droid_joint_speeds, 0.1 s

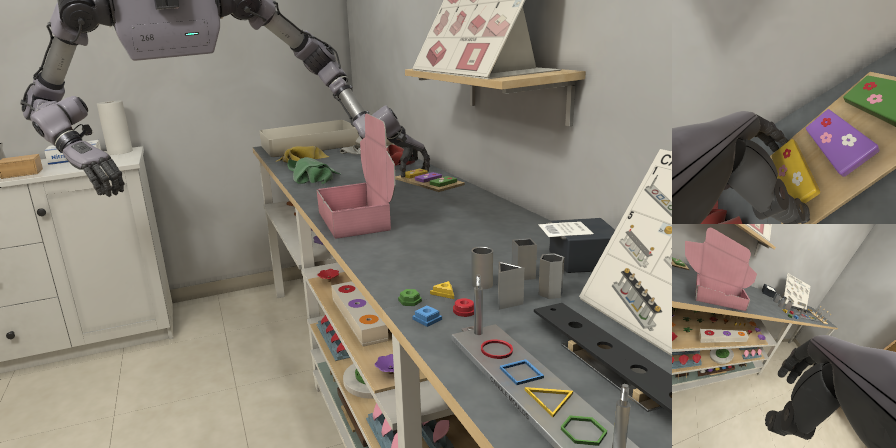R joints -37 29 138 43 -55 -17, 281 -234 973, 3 19 -98, 81 57 14, 47, tips 15 16 124, 23 77 125, 5 78 125, -14 78 122, -35 78 109. L joints -38 49 72 10 -51 115, 108 733 826, -7 2 -100, 15 -99 -3, 78, tips 15 1 124, 25 -92 126, 5 -93 125, -11 -40 66, -27 -38 60. Torso joints 598. Base. Camera 1798 -161 1318, -89 31 -33, 36 93 -8

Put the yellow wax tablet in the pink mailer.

[0.00, 0.00, 0.00, 0.00, 0.00, 0.00, 0.51, 0.000, 0.000, 0.000, 0.000, 0.000, 0.000, 0.000, 0.000, 0.000, 0.000, 0.000, 0.000, 0.000, 0.000, 0.000, 0.00, 0.00, 0.00, 0.00, 0.00, 0.00, 0.34, 0.000, -0.047, 0.004, -0.002, -0.011, -0.001, 0.000, 0.025, 0.000, 0.000, -0.005, -0.010, -0.001, -0.002, -0.013, 0.000, 0.000, 0.000, 0.00]
